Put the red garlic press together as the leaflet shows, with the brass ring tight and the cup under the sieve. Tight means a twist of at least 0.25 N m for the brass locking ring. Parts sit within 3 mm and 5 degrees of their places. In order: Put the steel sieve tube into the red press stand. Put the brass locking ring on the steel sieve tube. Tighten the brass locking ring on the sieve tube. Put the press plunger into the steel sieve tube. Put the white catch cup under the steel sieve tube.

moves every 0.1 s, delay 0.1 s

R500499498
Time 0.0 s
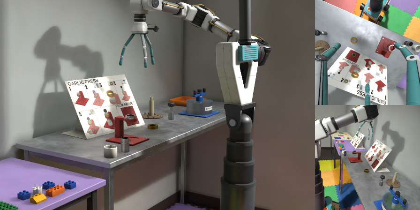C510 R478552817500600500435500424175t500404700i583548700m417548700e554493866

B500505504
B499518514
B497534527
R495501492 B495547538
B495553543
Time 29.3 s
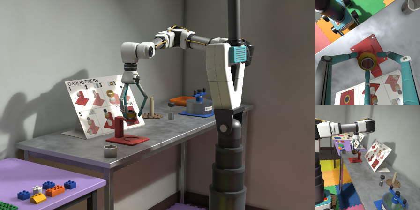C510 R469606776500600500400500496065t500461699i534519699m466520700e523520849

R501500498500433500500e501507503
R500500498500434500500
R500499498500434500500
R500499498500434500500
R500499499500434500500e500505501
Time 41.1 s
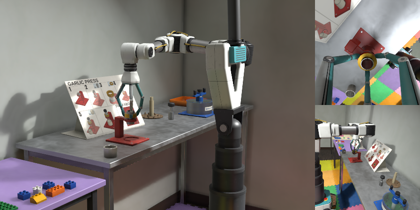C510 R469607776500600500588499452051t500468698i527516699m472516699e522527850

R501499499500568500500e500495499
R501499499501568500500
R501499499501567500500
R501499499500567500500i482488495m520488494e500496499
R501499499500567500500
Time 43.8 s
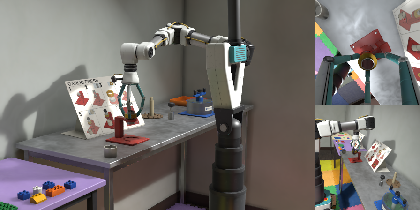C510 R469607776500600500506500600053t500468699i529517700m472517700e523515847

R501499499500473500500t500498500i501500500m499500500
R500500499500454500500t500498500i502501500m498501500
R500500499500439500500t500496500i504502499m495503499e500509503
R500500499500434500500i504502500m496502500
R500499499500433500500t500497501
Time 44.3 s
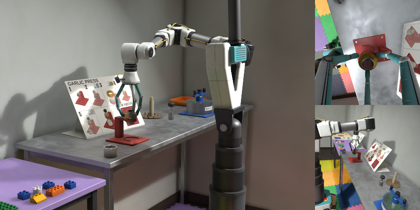C510 R469607776500600500460500592060t500464699i532518699m468518699e523517848

R501498499500433500500e502508505
R501499499500433500500
R501499499500433500500
R500500498500433500500e500508502
R500499499500433500500
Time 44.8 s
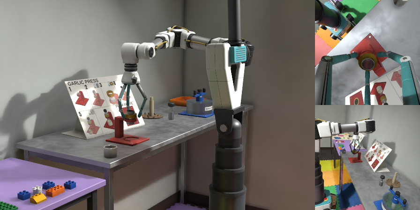C510 R469607776500600500401500514066t500461700i535520700m466520700e523520849

R500499498500433500500
R500499499501433500500e499506500
R500500499501433500500
R500499499501433500500
R501499498500433500500e500505501
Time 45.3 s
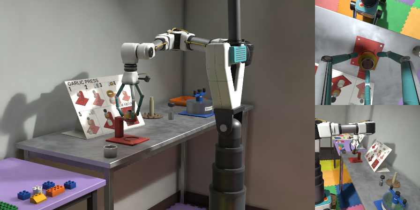C510 R469607776500600500436500423066t500461700i535520700m466520700e523523850

R500499498500433500500
R501499498500433500500
R501500498500437500500
R500499499500456500500
R500499499
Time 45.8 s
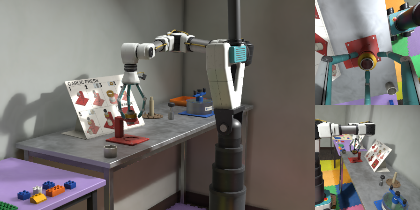C510 R469607776500600500531500405066t500461700i535520700m466520700e523526850

R500499499501493500500
hold
hold
Rt500503500i497499500m502499500
Rt500508500i492496500m507496500
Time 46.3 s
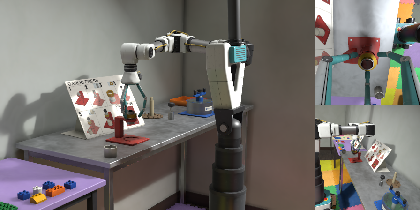C510 R469607776500600500550500413066t500461700i535520700m466520700e522526850

Rt500512500i489494500m510494500
Rt500504499i495497499m505497499
Rt500509498i490494497m512493497
Rt500515496i482489494m520489494
R501499498500504500500t500517496i480489494m521488494
R501499498500523500500e502496502
R501498498500545500500
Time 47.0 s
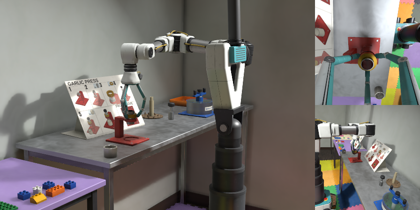C510 R469607776500600500549500413051t500468699i527516699m472516699e522526850

R501498498500561500500m520488494
R501499498500566500500e501494500
R501499498500568500500
R501499498500568500500
R500499498500568500500
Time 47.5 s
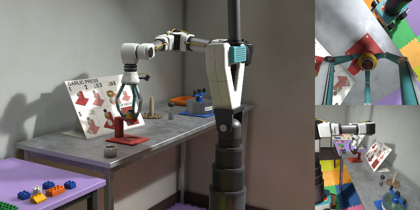C510 R469607776500600500468500405051t500468699i527516699m472516699e523524850

R500498498500568500500e501494500
R500498498500568500500
R500498498500568500500
R500499498500568500500e502493501
R500499499500568500500
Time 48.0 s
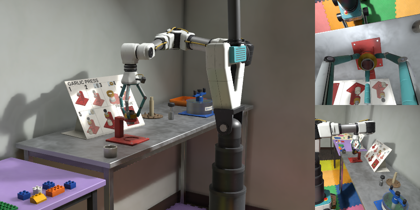C510 R469607776500600500402500479051t500468699i527516699m472516699e523522849

R500498499501568500500
R500498498501568500500e501491499
R500498498500569500500t500515496m519486494
R500499499500566501500i477495494m517481494
R501499499500498500500i476500495m514476494
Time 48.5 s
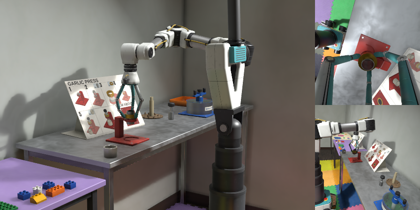C510 R469607775500600500431500573051t500469699i530510699m476523699e522518848

Ri475507495m511471494
Ri475509496m510469494
Ri478504495m515474493
Ri482499496m519477493
hold
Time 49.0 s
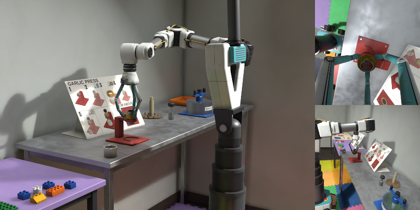C510 R468607775500600500430500572051t500470698i523515699m468519700e522519848

R504500502500505499500
R503500502500513499500e501495500
R503500503500519499500
R503499502501522500500
R503499501501517500500i484497496m517476493
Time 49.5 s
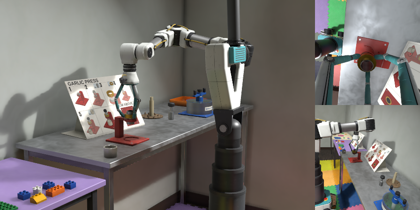C510 R468607775500600500439500579051t500469698i523516699m470519699e523517848

hold
R501499500500504500500m520477492
Ri479499495m520480492
R501499500
Rt500514497i483496496m517484494
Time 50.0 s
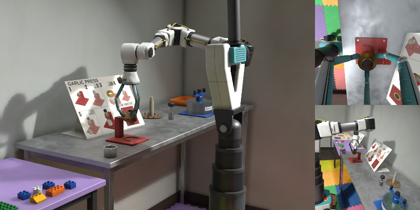C510 R469607776500600500451500587051t500468698i527515699m471515699e523517848

Rt500506499i491499498m507492498
R500499499500502500500t500499500i499500500m499500500
Ri500501500
R500499499t500499500i501502500m498500500
R501491500t500499500i501502500m498501500
R502479503t500497500i503502500m496502500
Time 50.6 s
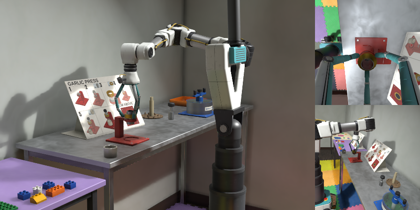C510 R469607776500600500452500588056t500466699i530516699m469516699e523517848

R508469516500503500500t500493500i505504500m496503500
R516467533500507499500t500493500m497503500
R522475549500512499500t500497500
R525485558500515500500
R527493561501517500500t500501500e549498539
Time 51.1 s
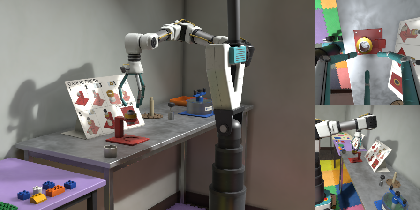C510 R474596789500600499461500592068t500458699i535520699m465520699e532512856

R527498561501519499500t500501501e551498536
R527499560501520499500
R527500560500521499500
R527500561500522499500
R527500561501523499500
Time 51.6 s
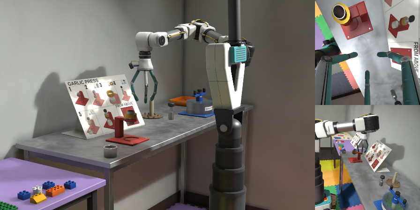C510 R485595816500600499489501599068t500460700i535520699m465520699e554511872

R527500561501524499500e553507520
R527499561501524500500e555506517
R526499562501525500500e554506514
R527499562501524500500
R527500561501524499500
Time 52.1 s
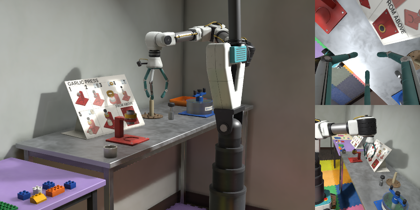C510 R497596844500600499526501597068t500460700i535520699m465520699e578515882

R527500561501523499500
R527499561501522500500
R527499561501521500500
R527500561501519500500e535508500
R527501561501518499500
